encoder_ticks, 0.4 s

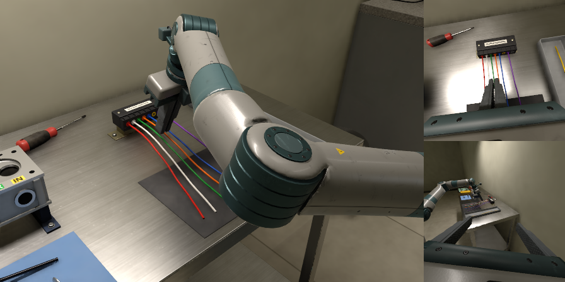R joints 81 44 -26 98 -62 80 -8, 578 -168 308, 18 93 -32, 97 -23 -12, 128. L joints -11 105 23 99 -86 77 31, 560 623 71, 41 11 -91, 27 -96 0, 4. Torso joints 466. Base. Camera -177 892 542, 74 -40 -55, -46 -89 3
2967,2552,1749,3168,1341,2955,1957,128,1923,3247,2308,3177,1073,2921,2402,4,466,0,0,2048

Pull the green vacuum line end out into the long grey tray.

2967,2552,1749,3169,1341,2955,1957,128,1917,3250,2306,3176,1070,2915,2403,7,466,0,0,2048
